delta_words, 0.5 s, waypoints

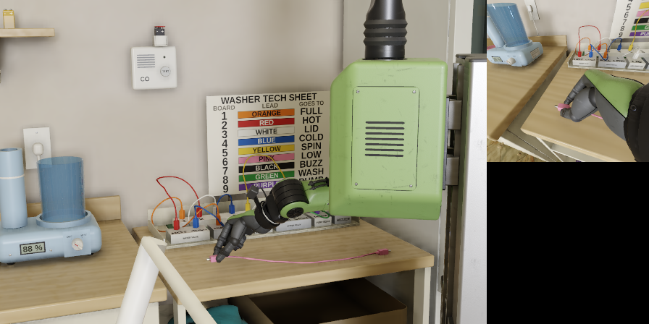R -63 487 1433, -58 79 -21, -34 0 94, 2, tips 16 34 125, 16 57 126, 6 45 64, -10 42 56. Base. Camera 542, 0 19 98, 100 1 0

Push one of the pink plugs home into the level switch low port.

R left 1 up 54 tipaway 0 close 2t500507498i501493498m500499502r500500502 B500500500
